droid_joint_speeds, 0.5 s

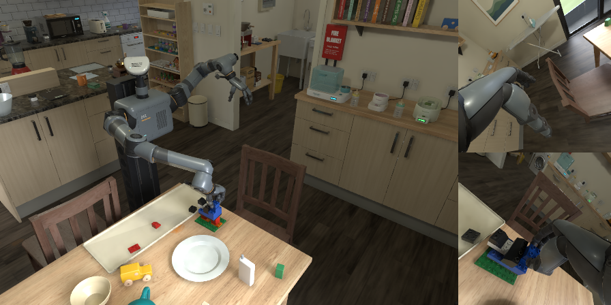R joints 85 37 -85 47 137 -70 -78, 681 -118 137, 0 1 -100, -7 100 1, 25, tips 16 26 123, 25 67 124, 6 67 124, -13 42 56. L joints 96 125 -69 115 -80 78 -151, 432 378 432, 1 0 -100, -97 -26 -1, 96, tips 17 13 122, 29 -106 123, 6 -107 125, -18 -107 121. Torso joints 605. Base. Camera 1450 -943 1106, -54 66 -52, 77 64 0

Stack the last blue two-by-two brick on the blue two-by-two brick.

[-0.04, -0.06, 0.02, -0.08, -0.02, -0.01, -0.03, 0.89, 0.002, -0.002, 0.002, 0.000, 0.000, 0.000, 0.000, 0.000, 0.000, 0.000, 0.002, 0.000, 0.00, -0.01, 0.00, -0.01, 0.00, 0.00, 0.00, 0.00, 0.000, 0.000, 0.000, 0.000, 0.000, 0.000, 0.000, 0.000, 0.000, 0.000, 0.000, 0.000, 0.000, 0.000, 0.000, 0.000]
